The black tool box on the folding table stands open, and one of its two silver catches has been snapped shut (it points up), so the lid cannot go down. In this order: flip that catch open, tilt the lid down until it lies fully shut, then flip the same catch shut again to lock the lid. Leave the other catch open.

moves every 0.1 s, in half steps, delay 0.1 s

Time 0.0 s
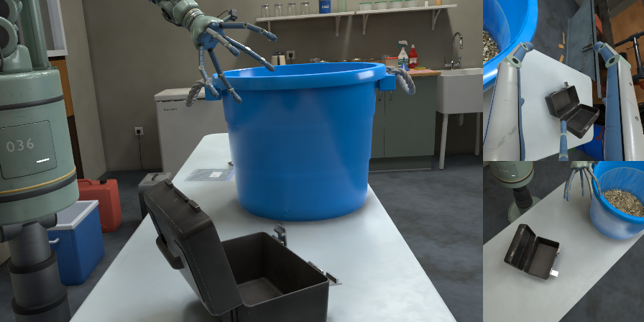C514 R502516536560562450437498422183t500400692i595469692m559581692r441581692l405469692e426424564

hold
R512494490502498496500
R531488476505498494500
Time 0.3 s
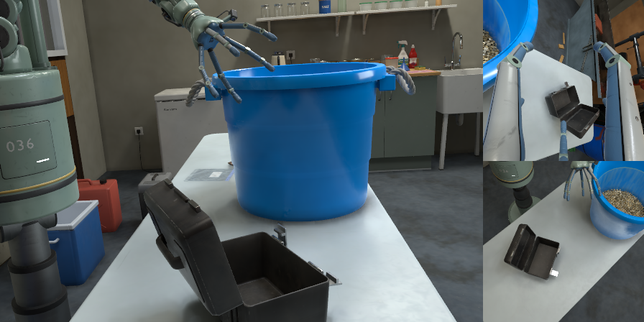C514 R502516536561562450437499422183t500400692i595469692m559581692r441581692l405469692e426424564

R556484457511494492500
R576488445514490491500
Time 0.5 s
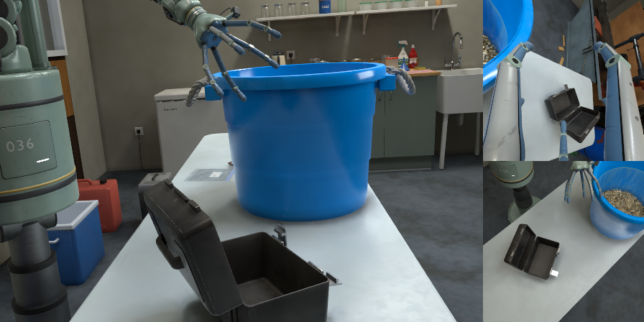C514 R506514533562561452438502422183t500400692i595469692m559581692r441581692l405469692e427424562

R586502439512486490500
R588520440511482492500
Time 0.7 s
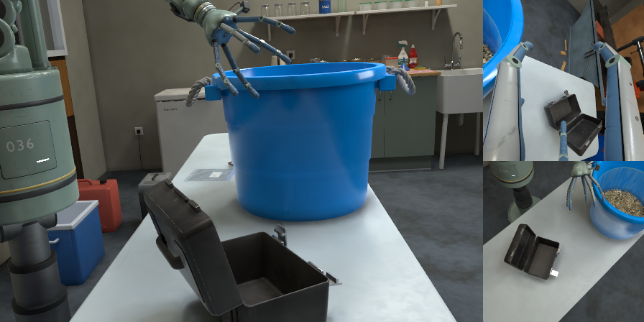C514 R515513528566561457441508420183t500400692i595469692m559581692r441581692l405469692e430424555

R583540440508478497500
R577554439506474501500
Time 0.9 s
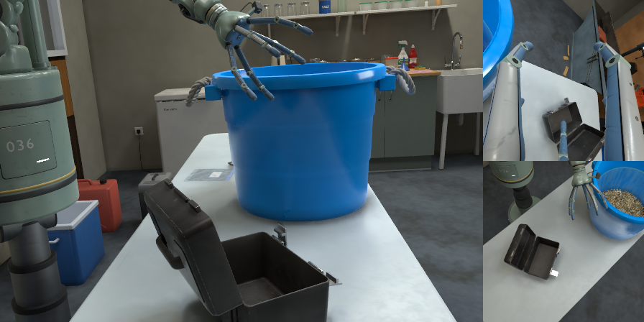C514 R525516522570561463446511417183t500400691i595469692m559581692r441581692l405469692e435426548

R564564439506470505500
R549576437503464511500
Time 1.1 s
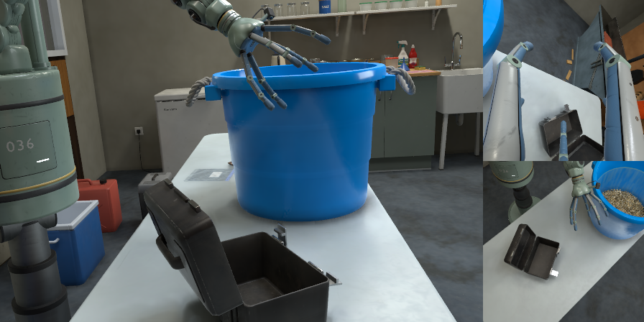C514 R533522516572563470453512413183t500400691i595469692m559581692r441581692l405469692e441431541

R533574434499462515500
R517574428495464518500
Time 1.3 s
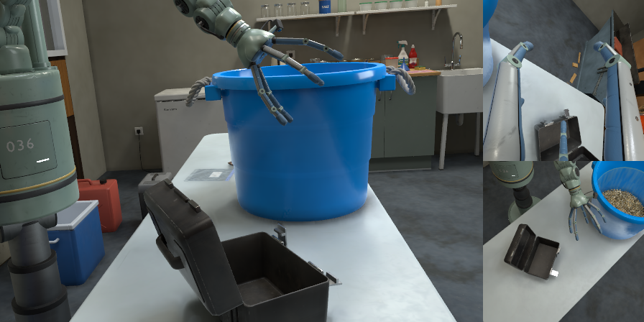C514 R537530510572566478463510408183t500400691i595469692m559581691r441581692l405469692e446437531

R503572425492466519500
R497572419489468521500
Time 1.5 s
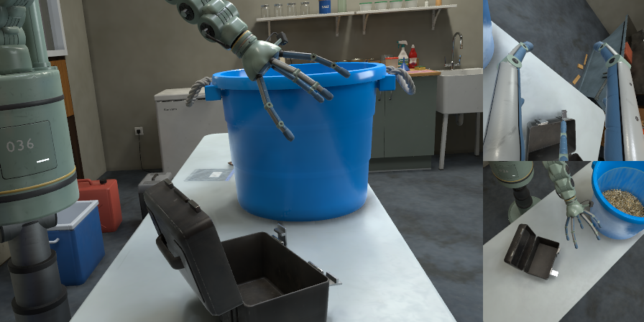C514 R538538503569571485474505404183t500400691i595469692m559581691r441581692l405469692e449442521

R495572423486472522500
R496572430487476520500
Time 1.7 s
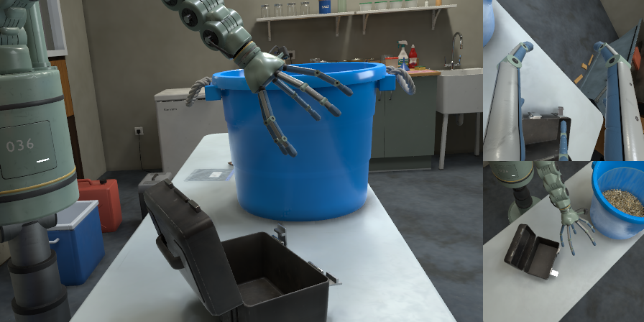C514 R537547495565575488484498401183t500400691i595469692m559581691r441581692l405469692e451447512

R498576436486478518500
R499580436484480517500
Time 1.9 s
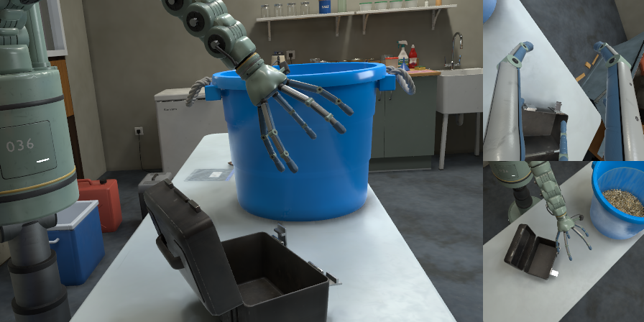C514 R535552490561578489490494401183t500400691i595469692m559581691r441581692l405469692e452452506

R493580440484484517500
R491562452485490510500
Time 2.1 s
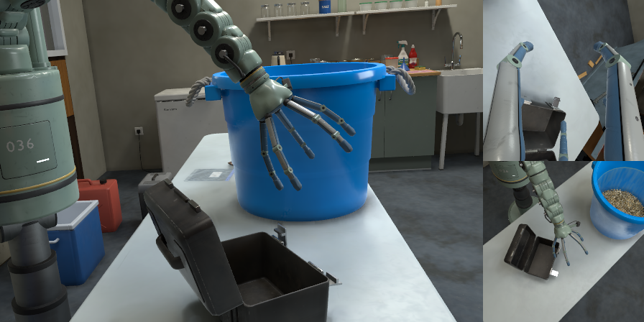C514 R535563481556582488500486401183t500400691i595469692m559581691r441581692l405469692e454460500

R492540469490494506500
R492522485
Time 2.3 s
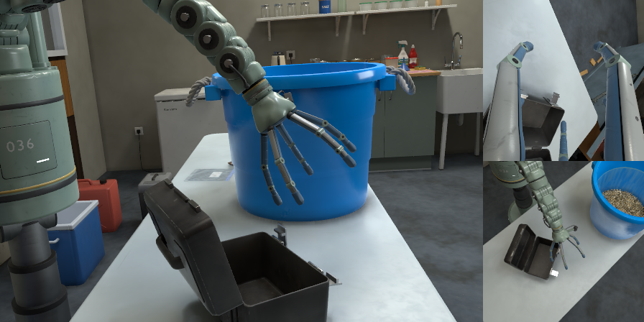C514 R534569476553584486503482402183t500400691i595469692m559581691r441581692l405469692e455466497

hold
hold
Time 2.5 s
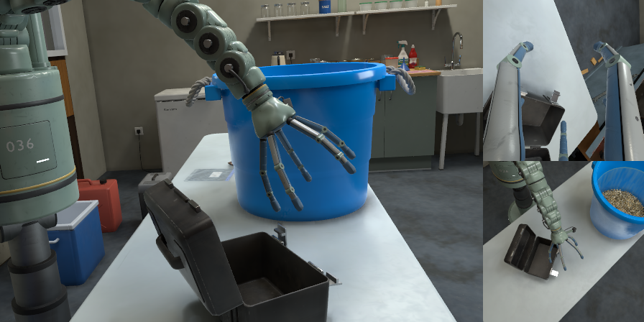C514 R534570475552584486504481402183t500400691i595469692m559581691r441581692l405469692e456468496

hold
R500520504498498499500
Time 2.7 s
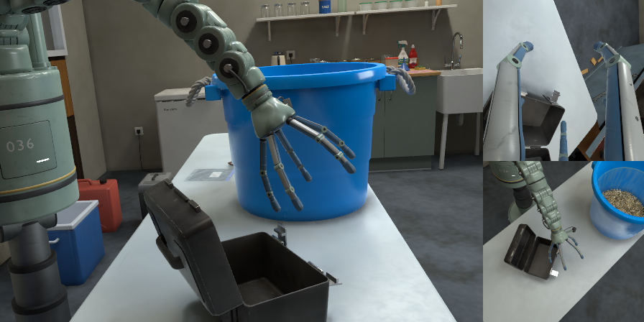C514 R533570475553584486504481402183t500400691i595469692m559581691r441581692l405469692e456468496

R501540507497498501500
R501546507496496500500
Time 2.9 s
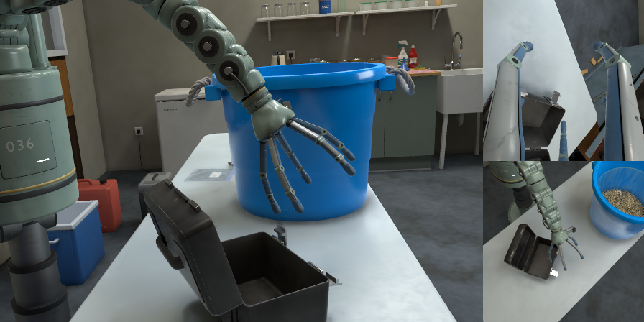C514 R533573475553584486505480402183t500400691i595469692m559581691r441581692l405469692e456469496

R502536505496496500500
R502528505496496498500
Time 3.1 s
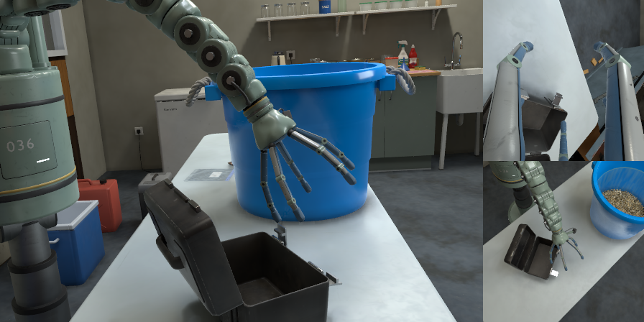C514 R534577476553584485506479403183t500400691i595469692m559581691r441581692l405469692e457473497

R505522507496496498500
R510516507496496498500
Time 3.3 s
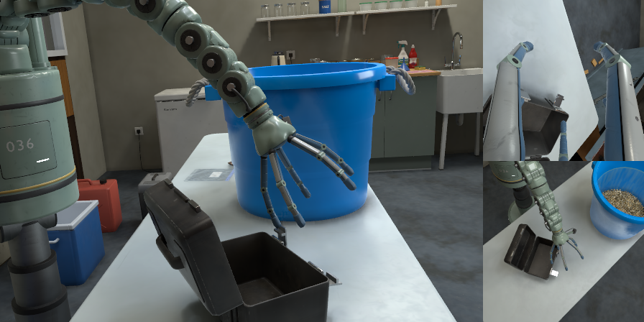C514 R534580477553584485508478403183t500400691i595469692m559581691r441581692l404469691e457476498

R514510507
R519510510497496496500
